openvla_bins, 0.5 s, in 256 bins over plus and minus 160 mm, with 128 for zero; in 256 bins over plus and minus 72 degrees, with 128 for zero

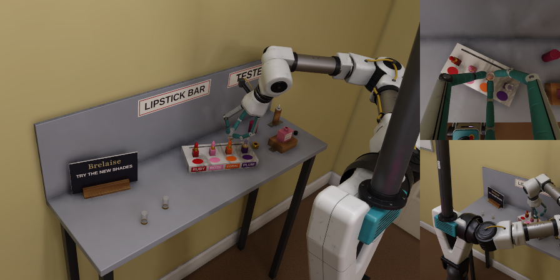R 77 -27 1361, -39 52 76, 92 12 38, 16, tips 0 -14 199, 15 8 199, -10 6 199. Base. Camera 858, 11 -82 -56

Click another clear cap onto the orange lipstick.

126 142 138 128 127 129 0 129 138 125 115 120 121 140 121 122 128 128 128
